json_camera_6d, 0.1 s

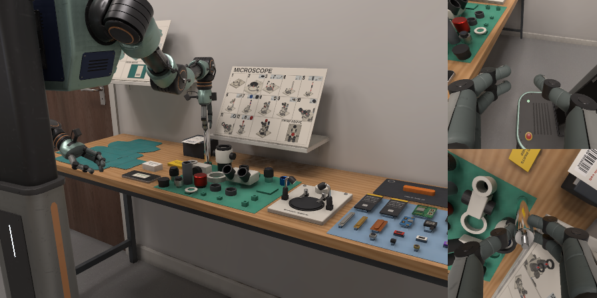R -70 -93 1673, 3 96 28, 11 -28 95, 14, tips 0 -16 145, 12 15 146, -12 16 146. L -433 64 1421, 79 54 -29, -48 25 -84, 30, tips 0 24 145, 12 -23 146, -12 -23 146. Base. Camera 532, -3 -96 -27
{"right": {"position": [-0.070, -0.093, 1.673], "rotation": [-0.994, 0.001, 0.111, 0.106, -0.279, 0.954], "gripper": 0.014, "thumb": [0.000, -0.016, 0.145], "index": [0.012, 0.015, 0.146], "middle": [-0.012, 0.016, 0.146]}, "left": {"position": [-0.433, 0.064, 1.421], "rotation": [0.381, -0.802, -0.460, -0.482, 0.252, -0.839], "gripper": 0.030, "thumb": [0.000, 0.024, 0.145], "index": [0.012, -0.023, 0.146], "middle": [-0.012, -0.023, 0.146]}, "base": [0.000, 0.000, 0.000]}

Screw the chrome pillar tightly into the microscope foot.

{"right": {"position": [-0.063, -0.119, 1.666], "rotation": [-0.994, -0.014, 0.107, 0.107, -0.267, 0.958], "gripper": 0.000, "thumb": [0.000, 0.013, 0.129], "index": [0.012, -0.008, 0.135], "middle": [-0.012, -0.008, 0.135]}, "left": {"position": [-0.434, 0.064, 1.421], "rotation": [0.381, -0.802, -0.461, -0.482, 0.253, -0.839], "gripper": 0.029, "thumb": [0.000, 0.024, 0.145], "index": [0.012, -0.023, 0.147], "middle": [-0.012, -0.023, 0.147]}, "base": [0.000, 0.000, 0.000]}
